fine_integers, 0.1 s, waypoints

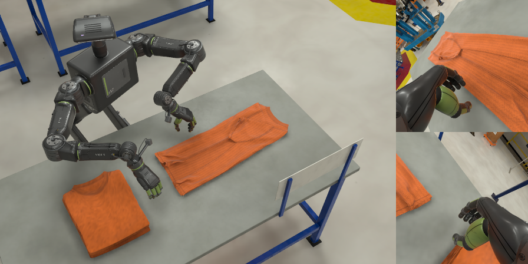R 571 -289 124, -8 1 -100, 100 1 -8, 38, tips 15 20 124, 21 74 125, 4 74 125, -13 73 122, -28 76 109. L 461 57 112, -7 -6 -100, -70 -70 9, 38, tips 15 -20 124, 21 -74 126, 4 -74 125, -13 -74 122, -28 -76 109. Base. Camera 1379 -957 1721, -41 50 -77, 78 62 -1
57070,-28883,12443,-21713,-21859,782,3830,1460,2026,12404,2110,7360,12496,371,7352,12505,-1291,7345,12194,-2787,7610,10930,46059,5746,11203,28258,-11724,-586,3846,1484,-2036,12438,2128,-7385,12558,409,-7380,12545,-1272,-7419,12162,-2775,-7578,10904,0,0,0

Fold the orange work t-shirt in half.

57112,-28847,12453,-21744,-21873,783,3849,1471,2002,12405,2102,7231,12490,379,7221,12496,-1284,7207,12188,-2782,7629,10929,46105,5793,11195,28252,-11718,-585,3848,1499,-2048,12440,2121,-7232,12552,415,-7245,12536,-1251,-7357,12159,-2796,-7486,10903,-397,-2452,255
